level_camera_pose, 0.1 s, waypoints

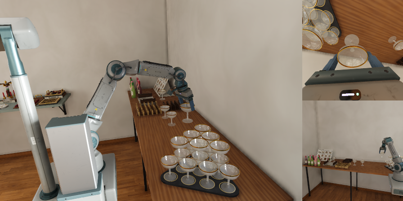R 197 434 1153, 25 96 16, -51 -1 86, 87. Base. Camera 729, -2 31 95, 100 6 0
R549609538525596516449499586087 B500500500

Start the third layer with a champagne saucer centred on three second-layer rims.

R552599521526596515452499588082
